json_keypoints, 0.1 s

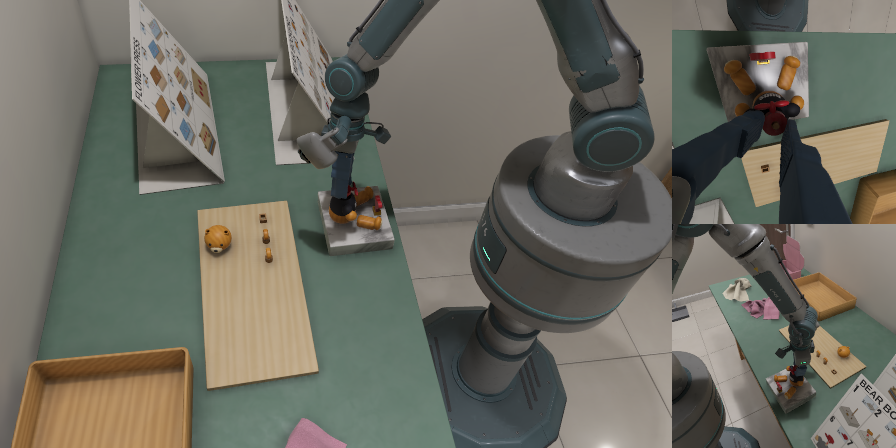R 482 -63 127, 4 21 -98, 26 94 21, 26. Base. Camera 585 723 970, -8 -63 -77, -100 6 5
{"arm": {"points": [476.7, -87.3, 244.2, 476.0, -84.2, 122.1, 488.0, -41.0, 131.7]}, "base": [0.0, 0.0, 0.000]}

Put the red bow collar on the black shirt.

{"arm": {"points": [476.8, -87.3, 235.6, 477.0, -81.2, 114.2, 487.4, -44.2, 122.4]}, "base": [0.2, 0.3, 0.000]}
